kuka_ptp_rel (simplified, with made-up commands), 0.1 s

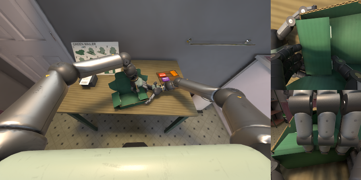R joints 60 39 -92 66 -32 58 119, 543 -77 838, -14 95 -27, 99 15 2, 126, tips 0 -83 139, 23 81 142, 0 77 144, -23 75 145. L joints 80 14 -92 78 -66 0 66, 559 -60 867, 1 -33 -94, -5 94 -33, 65, tips 0 43 145, 23 -39 146, 0 -40 146, -23 -40 147. Torso joints 740. Base. Camera 128 -4 1458, 59 -2 -80, -3 -100 0

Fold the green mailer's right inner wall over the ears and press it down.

L: GRIP(61.9)
